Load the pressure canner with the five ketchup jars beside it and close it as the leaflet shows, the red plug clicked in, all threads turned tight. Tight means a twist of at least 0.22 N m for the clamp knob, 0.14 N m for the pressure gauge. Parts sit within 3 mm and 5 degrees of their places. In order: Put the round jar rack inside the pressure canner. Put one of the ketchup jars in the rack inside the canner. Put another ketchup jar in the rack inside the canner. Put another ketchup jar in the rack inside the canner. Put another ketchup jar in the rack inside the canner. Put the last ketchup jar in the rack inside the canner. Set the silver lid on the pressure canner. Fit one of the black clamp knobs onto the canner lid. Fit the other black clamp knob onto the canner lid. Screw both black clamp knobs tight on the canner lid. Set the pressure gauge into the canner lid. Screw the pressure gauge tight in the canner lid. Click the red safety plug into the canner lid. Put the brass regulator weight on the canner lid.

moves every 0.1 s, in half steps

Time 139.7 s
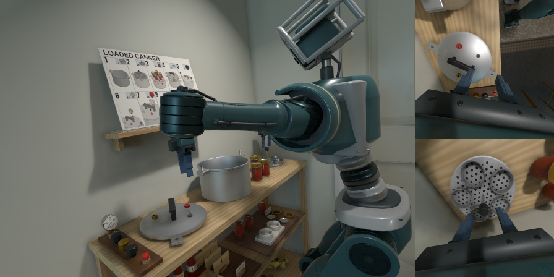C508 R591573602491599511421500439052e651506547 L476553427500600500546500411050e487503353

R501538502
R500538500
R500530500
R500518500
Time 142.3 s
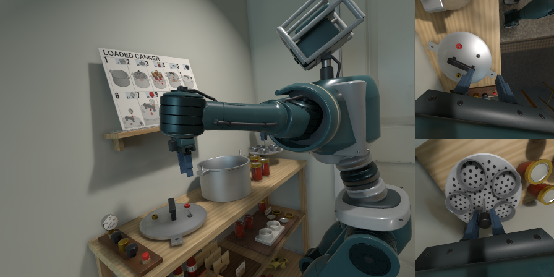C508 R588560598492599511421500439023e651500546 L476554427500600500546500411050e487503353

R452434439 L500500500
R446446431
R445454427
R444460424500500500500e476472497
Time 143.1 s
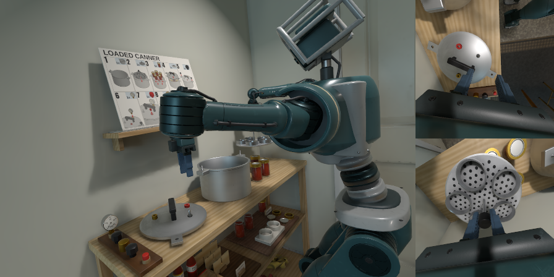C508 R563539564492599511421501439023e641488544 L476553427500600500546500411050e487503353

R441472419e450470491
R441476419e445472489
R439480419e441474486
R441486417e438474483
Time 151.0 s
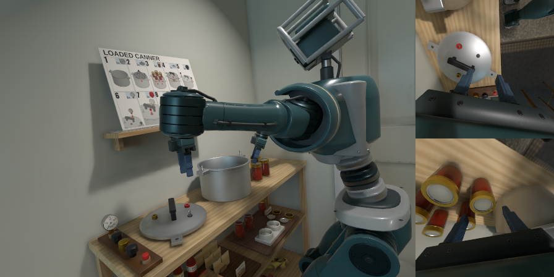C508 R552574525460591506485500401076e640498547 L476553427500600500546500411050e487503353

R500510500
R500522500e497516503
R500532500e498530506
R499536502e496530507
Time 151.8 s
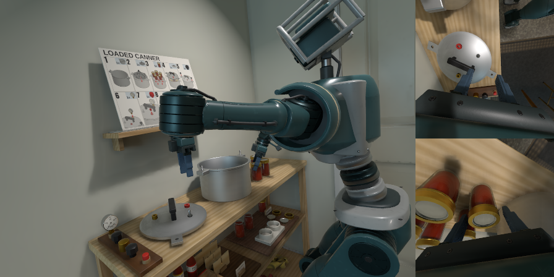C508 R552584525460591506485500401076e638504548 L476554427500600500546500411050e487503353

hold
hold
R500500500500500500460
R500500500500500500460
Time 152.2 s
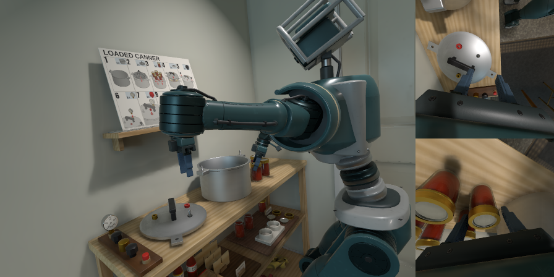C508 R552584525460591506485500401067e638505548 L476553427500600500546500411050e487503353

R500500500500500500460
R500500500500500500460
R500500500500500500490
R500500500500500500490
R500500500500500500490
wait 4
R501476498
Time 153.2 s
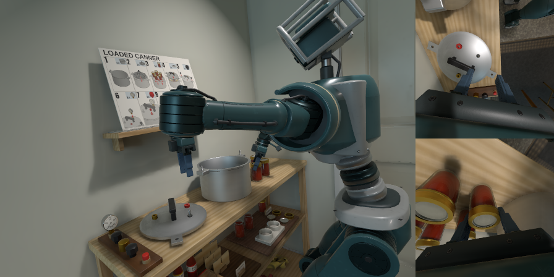C508 R552584525460591506485500401057e638505548 L476553427500600500546500411050e487503353

R500450494
R498422485500502500500
R496406478500504500500
R493398475500504500500e502452488
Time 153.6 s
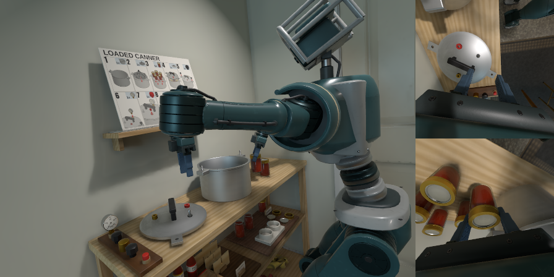C508 R552569522460591507483500401057e640498547 L476553427500600500546500411050e487503353

R490398472500504500500e492448485
R481402467500506500500e480444483
R469410465500506500500
R450426464502506501500
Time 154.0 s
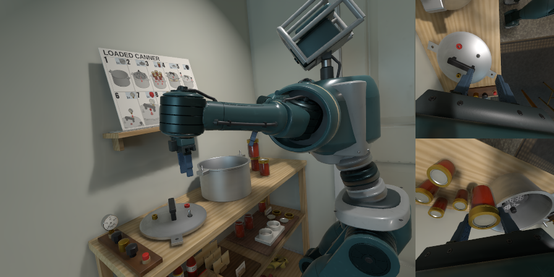C508 R548548515461592508480500402057e636487544 L476553427500600500546500411050e487503353

R434444463502508501500
R418464460500508500500
R408480459500506500500e399474469
R403492460500504500500e398480463
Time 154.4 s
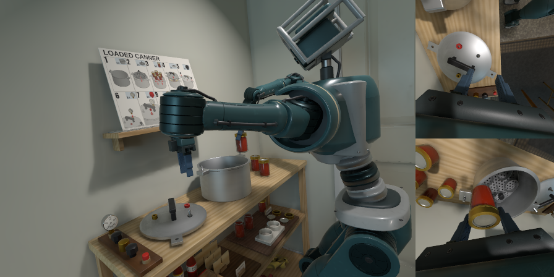C508 R531540506462592511474501403057e616479538 L476553427500600500546500411050e487503353

R403496462500504500500e401490460
R402500464499506502500e405500456
R404506467499506502500e410510454
R408518472e416520454
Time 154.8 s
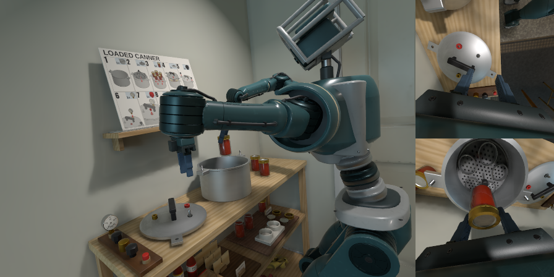C508 R513540499463592511471500404057e595479528 L476553427500600500546500411050e487503353

R414532480502504501500
R433556492
R455578505
R470594516
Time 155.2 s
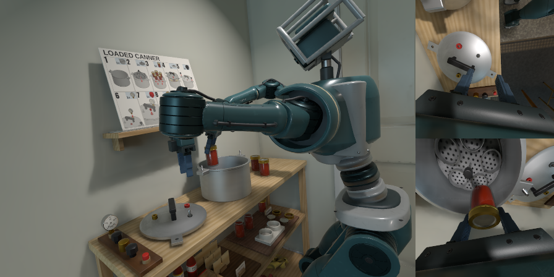C508 R495552495463592513468501405057e581487521 L475553427500600500546500411050e487503353

R480598519
R486588519
R489570515
R493542510
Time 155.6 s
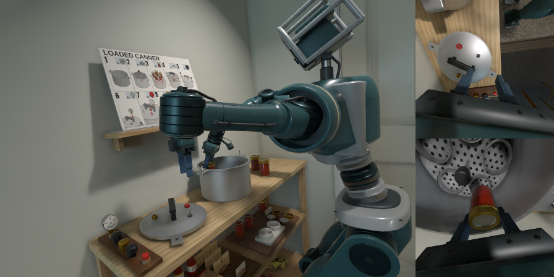C508 R491570498463592513468500405057e576498521 L476553427500600500546500411050e487503353

R499520504
hold
R502500501
hold
hold
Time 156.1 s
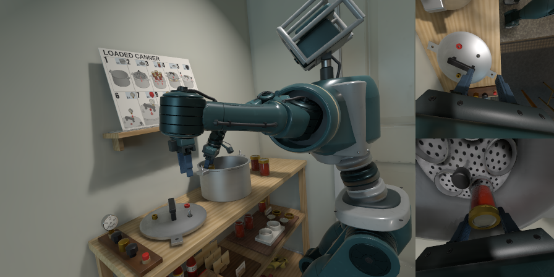C508 R490573499463592513469501405057e576499521 L476553427500600500546500411050e487503353

hold
R500508500499500502500
R502518501
R502524501498500501500
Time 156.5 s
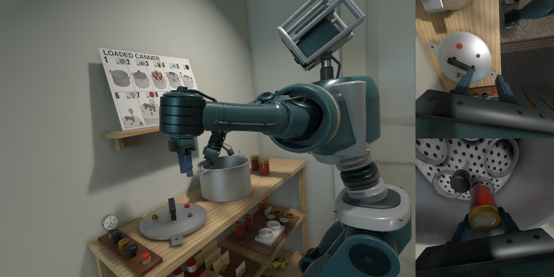C508 R491575499462592513468500405057e576501521 L476553427500600500546500411050e487503353

R500526500e498508499
R499524502
R501516498
R502508501
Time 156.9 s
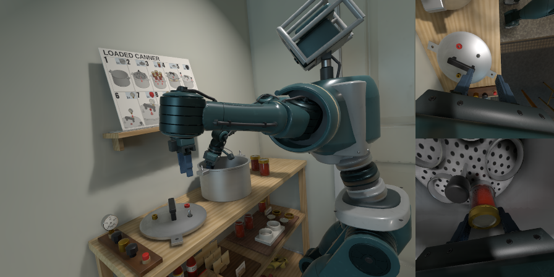C508 R490581499462592512469499405057e575503521 L476554427500600500546500411050e487503353

R500502500500500500511
R500500500
hold
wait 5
R500502500
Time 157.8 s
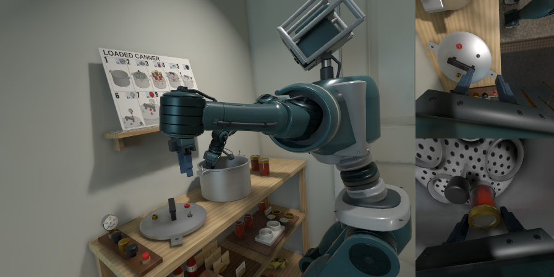C508 R490581499462592512469499405068e575503521 L476553427500600500546500411050e487503353

hold
hold
hold
R500476500
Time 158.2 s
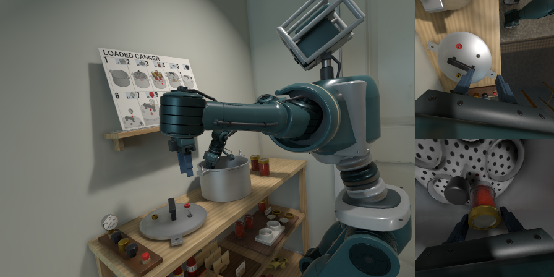C508 R491581499462592512469499405068e575503521 L476553427500600500546500411050e487503353

R502448499
R509422497
R518410497500500500508
R531418514500498500500
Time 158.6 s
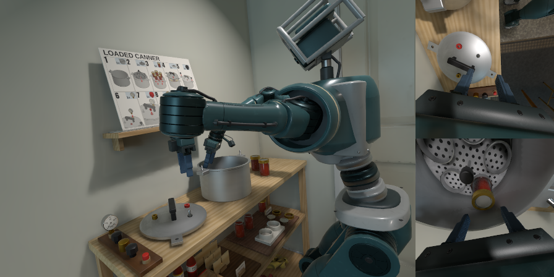C508 R493563499461591512469499405074e579494522 L476553427500600500546500411050e487503353

R545436532501496498500
R554460556499494498500
R561480575499492498500
R564494584499492496500e577496549
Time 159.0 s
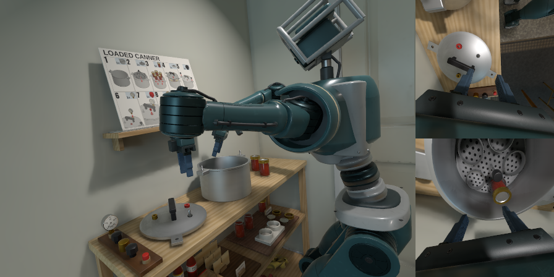C508 R504556510462592510473499404076e593489532 L476554427500600500546500411050e487503353

R564498586499492496500
R564504586501492496500
R564510586499492496500
R564518584499490496500
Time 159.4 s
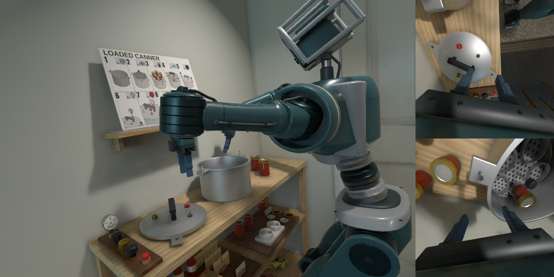C508 R520557532464593507480500402076e610492541 L476553427500600500546500411050e487503353

R564528578501490498500e570522525
R565544562501492498500e561526521
R562558544499492496500e554528516
R553562524499492496500
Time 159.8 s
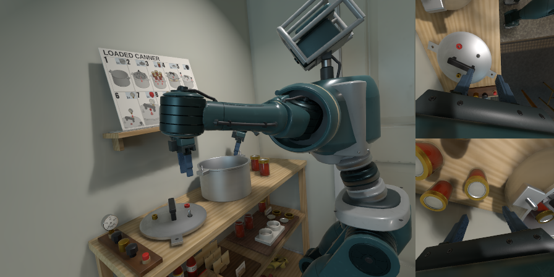C508 R533567544466594505487500401076e624497546 L476553427500600500546500411050e487503353

R541556508501494498500
R525536499
R511516497
R502506499
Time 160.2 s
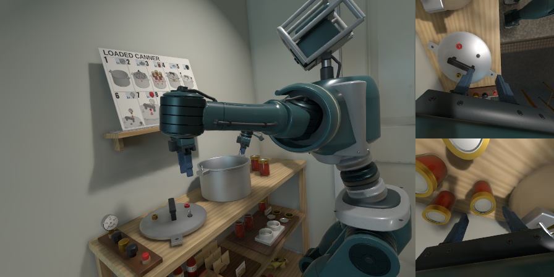C508 R538574544466594504489500401076e628501548 L476553427500600500546500411050e487503353

hold
hold
hold
R500508500
R500520500
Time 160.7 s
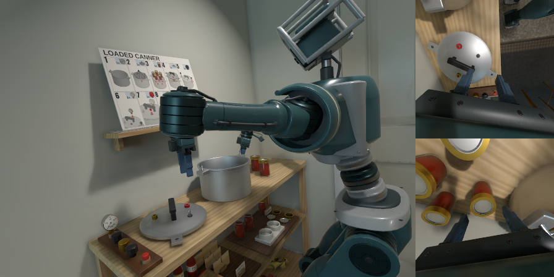C508 R538576544466594504489500401076e628502548 L476553427500600500546500411050e487503353

R500530500
R500536500
R500534500
R500526500
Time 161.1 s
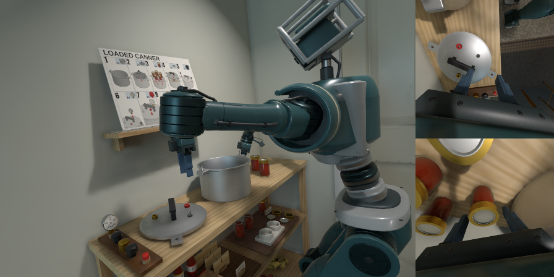C508 R538582544466594504489500401076e627505548 L476553427500600500546500411050e487503353

R500516500
R500506500
hold
R500500500500500500460
R500500500500500500460
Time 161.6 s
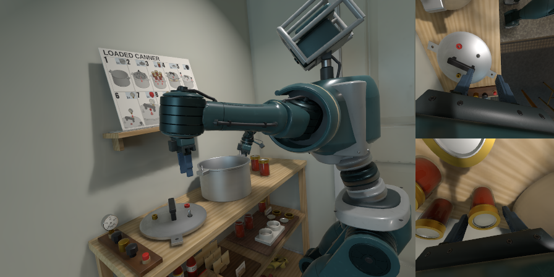C508 R538584545466594504489500401075e626506548 L476553427500600500546500411050e487503353

R500500500500500500460
R500500500500500500460
R500500500500500500460
R500500500500500500490
R500500500500500500490
R500500500500500500490
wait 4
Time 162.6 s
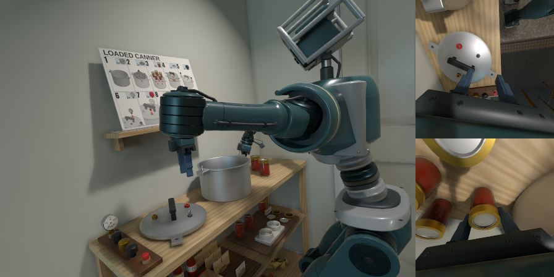C508 R538584545466594504489500401057e626506548 L476553427500600500546500411050e487503353

R504476499500502500500
R511452497500508500500
R517424493500514500500e526460495
R525408487500520500500e530454492
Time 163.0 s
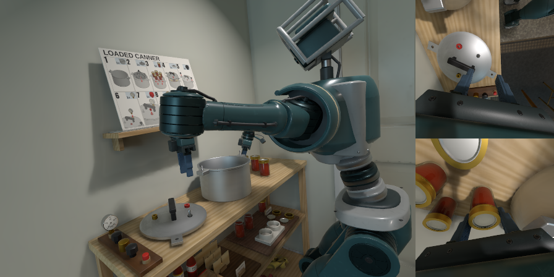C508 R540575544467594506483500401057e630501548 L476553427500600500546500411050e487503353

R525400478500526500500e535450490
R526402470500530500500
R519402466500532500500
R511406464500534500500
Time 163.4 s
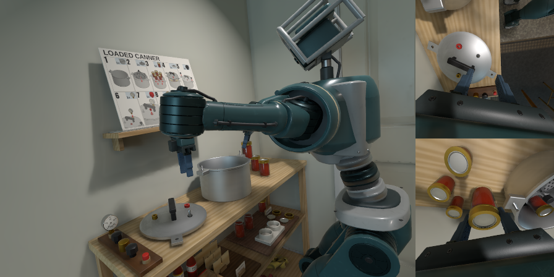C508 R546554538468594513462500407057e636491545 L476553427500600500546500411050e487503353

R500414458501536498500
R489424455501536498500e465444477
R471442451500536500500e445444473
R454460451500538500500e426452469
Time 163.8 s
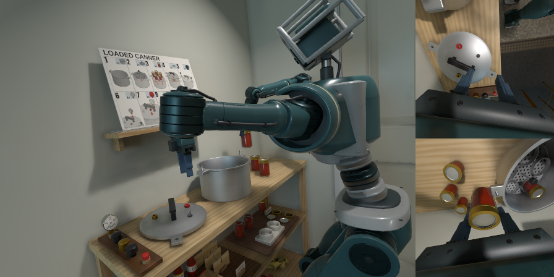C508 R544538528474594521438500421057e629479540 L476553427500600500546500411050e487503353

R438480450500538500500e409462464
R425494450500536500500e398472457
R418506452500536500500e393484453
R416518460502534501500e394498451
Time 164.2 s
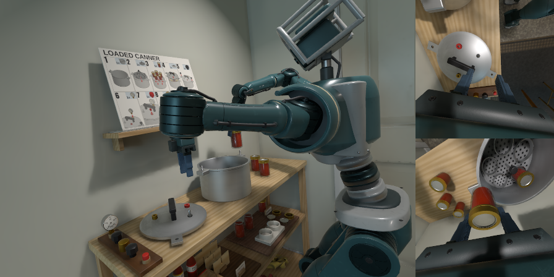C508 R528536517482594527419501442057e607473531 L476553427500600500546500411050e487503353

R419536469502530501500e401514453
R427552478500526500500e414530461
R445572494499516502500e434540476
R462588507499508502500
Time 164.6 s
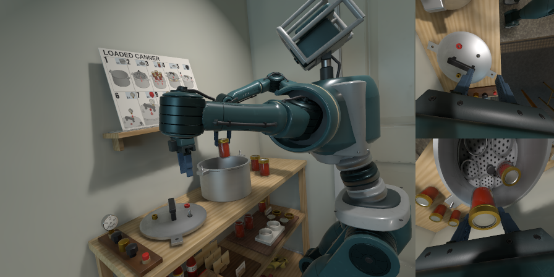C508 R513547512487594530409501459057e588479522 L475554427500600500546500411050e487503353

R474596515
R482596518
R487584517502500501500
R490564512
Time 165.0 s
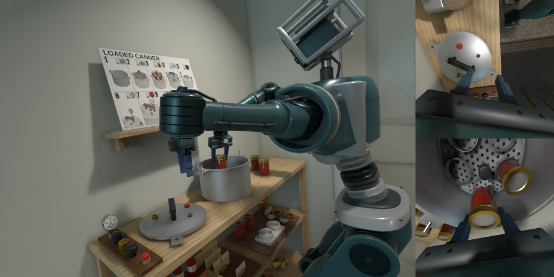C508 R508568515487594531408501460057e581490522 L476553427500600500546500411050e487503353

R496536507
R497514503
hold
hold
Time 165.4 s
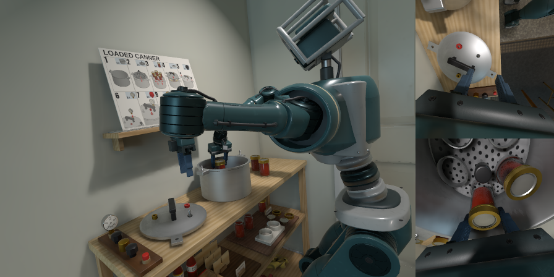C508 R507573516487594531408501460057e579494522 L476553427500600500546500411050e487503353

hold
R502498501
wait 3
R501508498
R501518498499500502500
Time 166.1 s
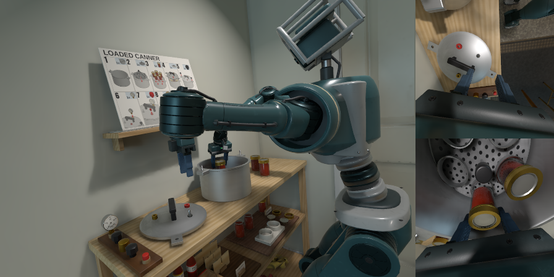C508 R507574516487594531408501460057e579494522 L476553427500600500546500411050e487503353

R501526498
R500528500
R500524500
R501516498
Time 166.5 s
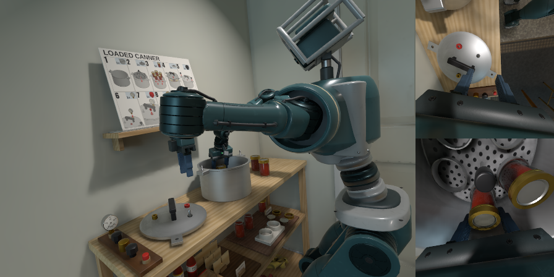C508 R507580516487594531408500460057e578497523 L476554427500600500546500411050e487503353

R501508498
R500504500500500500511
hold
hold
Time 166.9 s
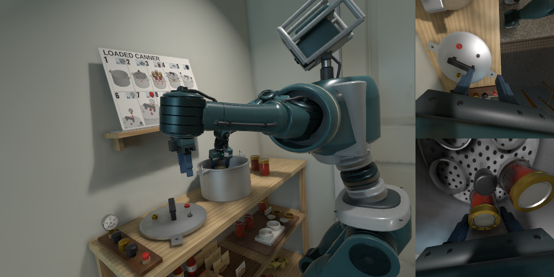C508 R507581516486594531408500460068e578498523 L476553427500600500546500411050e487503353

hold
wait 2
R501480498
R503454497
R508430494e516456501
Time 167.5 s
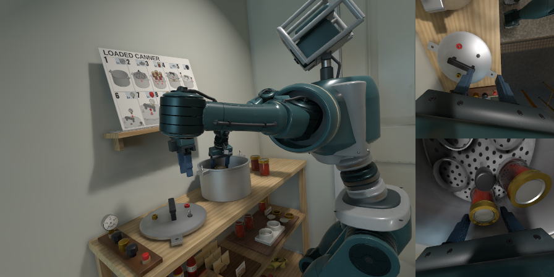C508 R507577516486594531408500460068e579495523 L476554427500600500546500411050e487503353

R515416492498502499508e523446501
R531418488498506499500
R548428487498508499500
R570448490496514499500
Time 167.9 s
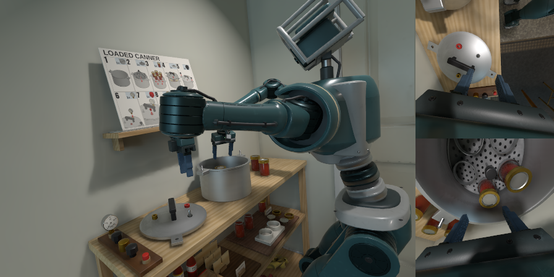C508 R514559513487595530407499463076e586484524 L476554427500600500546500411050e487503353

R588468493494518500500
R596486500492520500500
R601498505492522498500e572478530
R601508512492524498500e573486528
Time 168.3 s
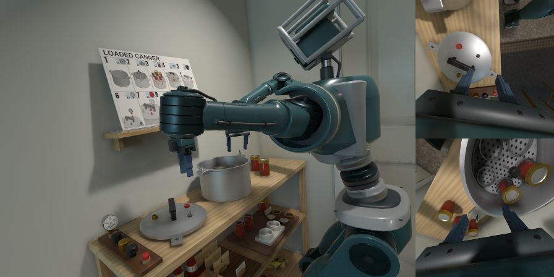C508 R534555513491596527403498477076e601477531 L476553427500600500546500411050e487503353

R599514519492526498500e578496532
R595522531490528497500e578508532
R586528541490528497500
R574536552490526497500
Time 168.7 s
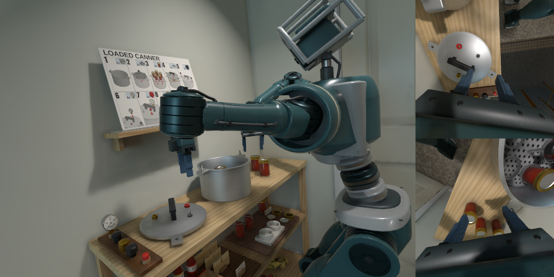C508 R555559520497598521400498497076e619478538 L476553427500600500546500411050e487503353

R563544561492526498500e569546534
R554550564492524498500e563560532
R543552565494522498500e558568528
R533546556496518499500e542558519
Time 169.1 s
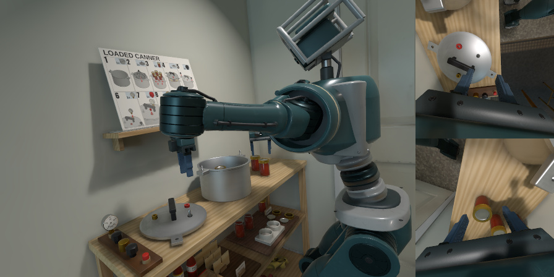C508 R566570534502599515401499516076e633491545 L476554427500600500546500411050e487503353

R525534543496512499500e531534509
R513520525498506499500e518512503
R505508510
R501502502
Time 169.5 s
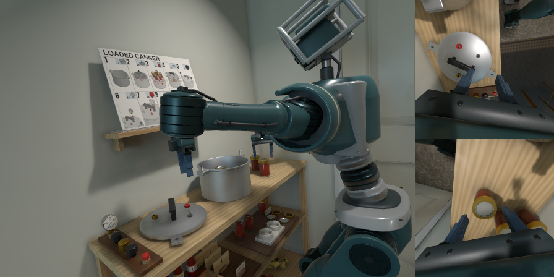C508 R570575540503599513402500522076e638495546 L476553427500600500546500411050e487503353

hold
hold
R500510500
R498520501e496520505
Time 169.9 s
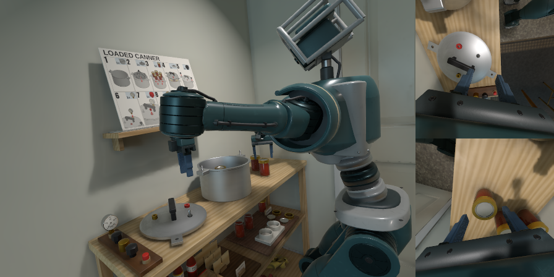C508 R570576540503599514402500521076e637496547 L476553427500600500546500411050e487503353

R498530501e498532508
R499536502
R500534500
R500526500
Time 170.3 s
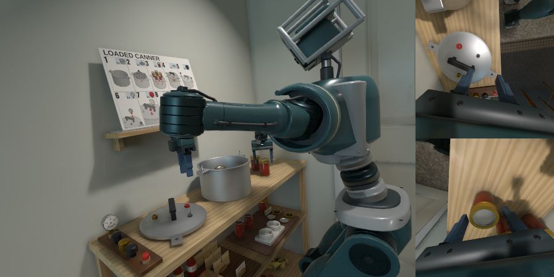C508 R570583540503599514402500522076e636501548 L476553427500600500546500411050e487503353

R500516500
hold
R500502500
R500500500500500500460
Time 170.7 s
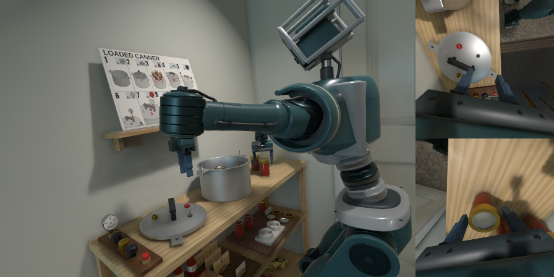C508 R570585540503599514402500522076e636502548 L476553427500600500546500411050e487503353

R500500500500500500460
R500500500500500500460
R500500500500500500460
R500500500500500500460
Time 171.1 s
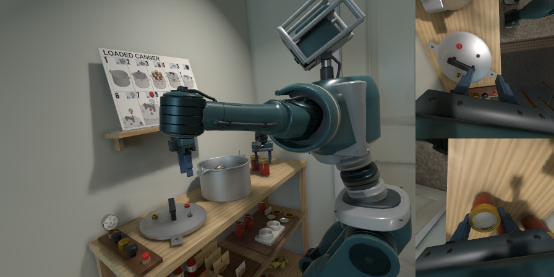C508 R570585540503599514402500522058e636502548 L476553427500600500546500411050e487503353

R500500500500500500490
R500500500500500500490
R500500500500500500490
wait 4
R495478494
R491452487
R482428476
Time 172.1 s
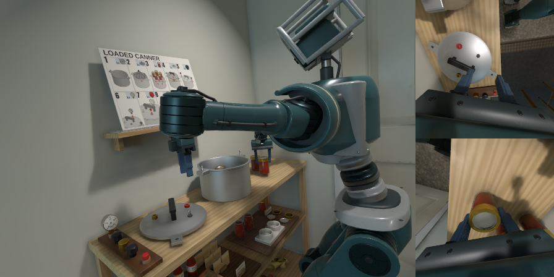C508 R569582540503599514402500522058e636500548 L476553427500600500546500411050e487503353

R474416463
R466412452e470454489
R464414447e463448485
R460418446
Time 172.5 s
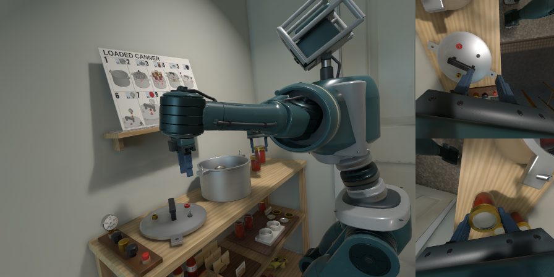C508 R562562529503599514402500521058e630491545 L476553427500600500546500411050e487503353

R457422443
R451430441
R445436441
R434450440
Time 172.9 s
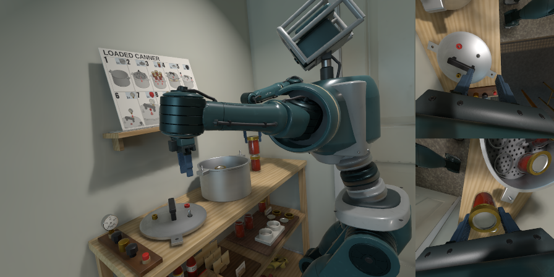C508 R552546516503599514402500521058e618482540 L476553427500600500546500411050e487503353

R426462440e418472460
R420478440e413480455
R416486439e413490450
R414494438e412498446
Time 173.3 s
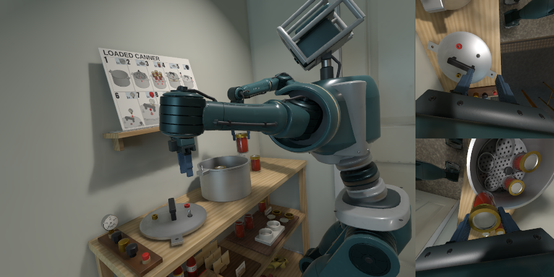C508 R535541503504599513402501522058e599478530 L476554427500600500546500411050e487503353

R414494440
R414498440
R416504441
R421516445
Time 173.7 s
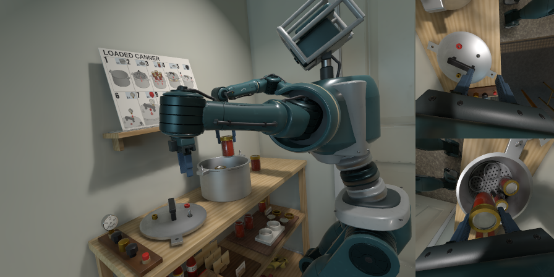C508 R516540489504599513402501522058e580481516 L476553427500600500546500411050e487503353

R429532451
R450558466
R472580481
R489594495
